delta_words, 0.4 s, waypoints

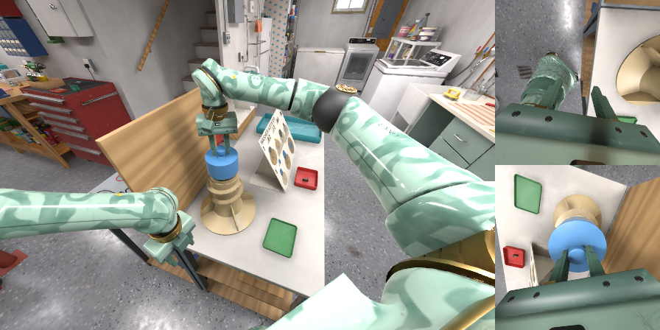R -86 315 435, 0 100 1, -99 0 -16, 30. L -188 495 196, 1 100 0, 50 -1 87, 55. Base. Head -26 41. Camera 1454, 0 65 76, 100 0 0

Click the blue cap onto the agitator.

R right 1 down 17 tipaway 0 close 30 L right 0 B500500500
